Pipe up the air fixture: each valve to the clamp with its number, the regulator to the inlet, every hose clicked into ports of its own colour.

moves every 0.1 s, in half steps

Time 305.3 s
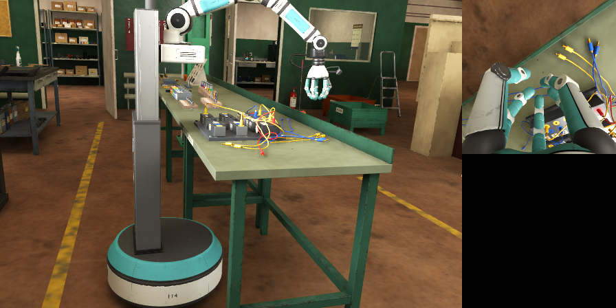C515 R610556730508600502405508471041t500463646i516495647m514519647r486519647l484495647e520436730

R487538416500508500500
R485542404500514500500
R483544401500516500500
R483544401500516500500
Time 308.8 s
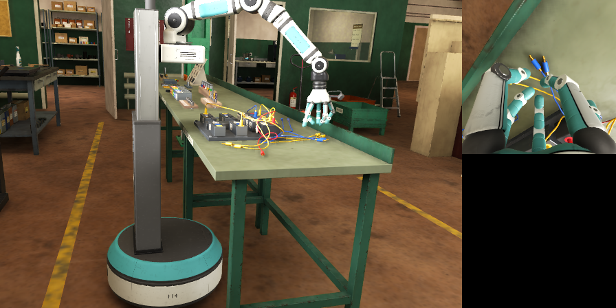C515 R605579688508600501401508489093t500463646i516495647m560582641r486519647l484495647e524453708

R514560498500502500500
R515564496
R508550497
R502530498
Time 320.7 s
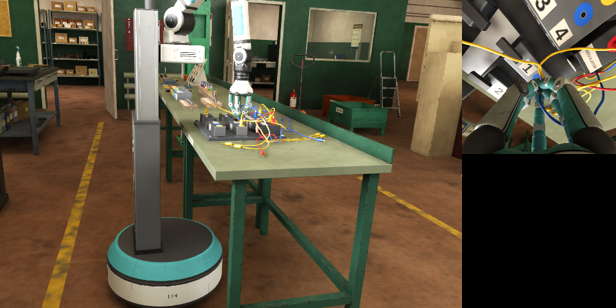C515 R516574689500600500520500402007t500489650i513496647m506510649r494510648l488496647e495412700

R497508494
R496508496
R496508498
R496506498
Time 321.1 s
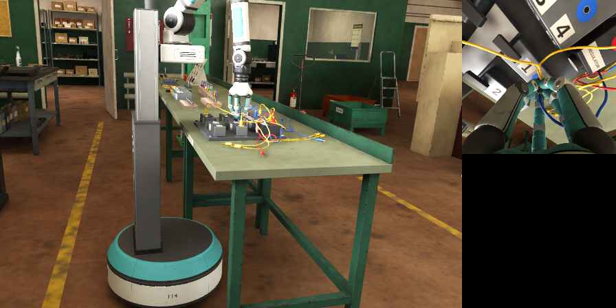C515 R515575689500600500520500402007t500489650i513496647m506510649r494510648l488496647e496413699

R496504500498500500500
R496504502498500498500
R496504504498500496500
R496506504
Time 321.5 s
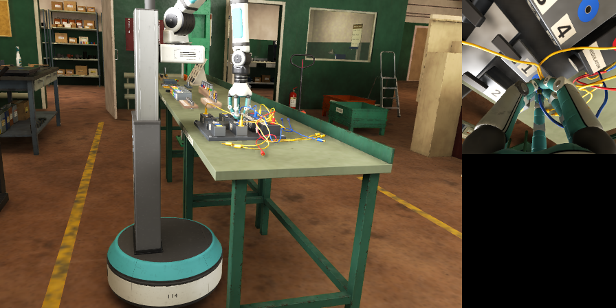C515 R515576689501600499521499402007t500489650i513496647m506510649r494510648l488496647e496414699

R496510502498500498500
R496512500
hold
hold
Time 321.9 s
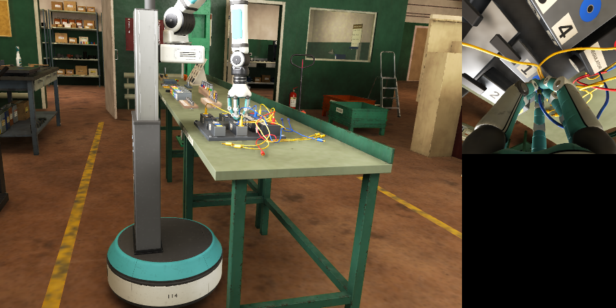C515 R515577689503600498521497402007t500489650i513496647m506510649r494510648l488496647e497414699

hold
Rt500501496i497501500m500499498r500499498l502501499
R498502500t500497495i500499500m502502497r497502497l499500499
R498500500t500493494i504498500m505505497r495505497l495498499
R498498500500500502500t500493495i505498499m505506497r494505497l494498499
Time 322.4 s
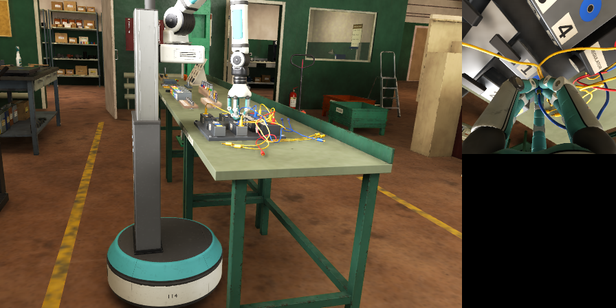C515 R515577689503600498521497402011t500486647i513496647m508510647r493511647l487496647e497414699

R496490500502500502500t500494498i505498499m504507498r496504499l494498499
R498484498502500502500t500498502i503499500m503506500r499502501l497499500
R498482498504500502500t500501503i501500500m502505501r501500502l499500501
R500484500504500502500m501504502r501500502l501500501
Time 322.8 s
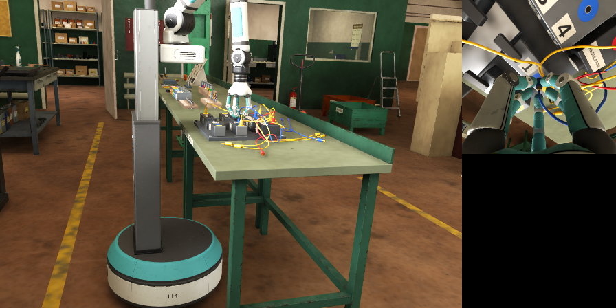C515 R515575689501600499521499402023t500480645i518494646m513515644r489515646l482494646e495412699

R500490500m500503502
Rm499502502
Rm499501502
R498498500m499501502
Rt500509501i494502500m496495500r504495500l506502500
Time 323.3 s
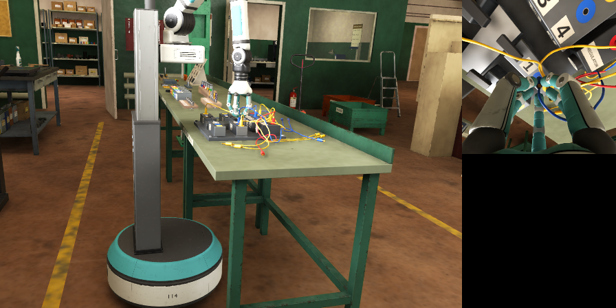C515 R515573689500600500521500402023t500482646i518494646m512517646r489515647l483494647e495412700

hold
Rt500509500i494502500m496495500r504495500l506502500
Ri494502499m496495499r504495499l506502499
Ri494502499m496495499r503495499
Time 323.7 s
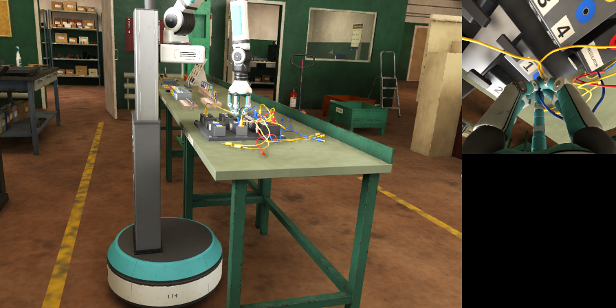C515 R515573689500600500521500402010t500490648i513496647m509512647r493511647l487496647e495412700

Ri495501500m496495499
Rm497495499r502497499l504501499
Rm497496500
hold
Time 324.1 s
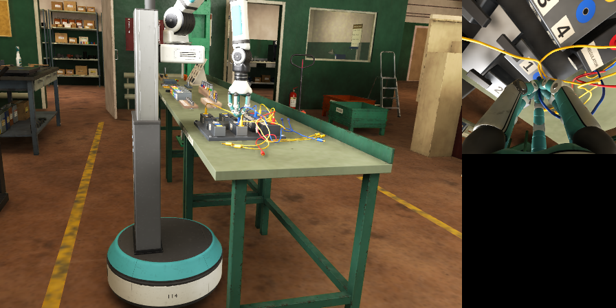C515 R515573689500600500521500402005t500490648i510497648m506508647r494509648l489496648e495412700

Ri497501498m498497499
Ri496502497m497496498
Ri495503497m497495498
Ri495503496m497494497l504501498
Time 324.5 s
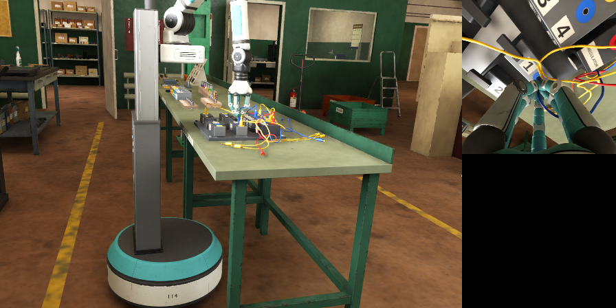C515 R515573689500600500521500402003t500490648i508497647m505507647r494508647l490497648e495412700

R498500500t500504498i494504497m496494497r503495498l506502498
R498506500t500506497i494504496m496494496r504494497l508503496
R498514500
R498522500t500502499i500501500m500500499r501498499l503501498
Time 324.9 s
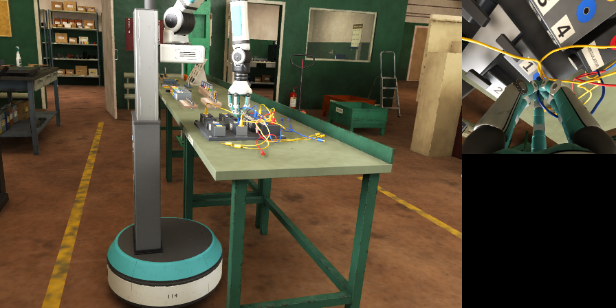C515 R515574689500600500521500402002t500491647i508497646m505507647r494508648l490497648e495412699

R498526500500500502500t500503498i500500501r502498498l504501497
R498532502t500504498m501499499r503496497l506502496
R498532502t500505497m499498498r504495496l507502496
R496526500t500506497i497499500m498496498r504493496l508503496
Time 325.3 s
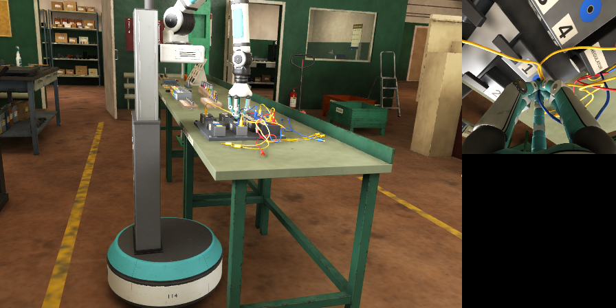C515 R515577689500600500521500402003t500491647i509498647m506508647r495508647l491497647e497414699

R496524500t500507497m497495498r505492495l510503496
R498516498
R498510498
hold
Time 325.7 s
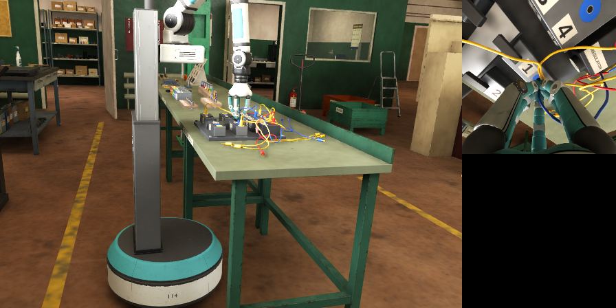C515 R515576689500600500521500402003t500491647i509497648m506508647r495508647l491497648e497414699

Rt500502499m498498499r501497500
R496510500t500503498m497497498r501496499l508503496
Rt500504497m496496498r502495499l507502497
Rt500493499i505498501m504506501r495505501l495498501
Rt500491500i506498501l494498501
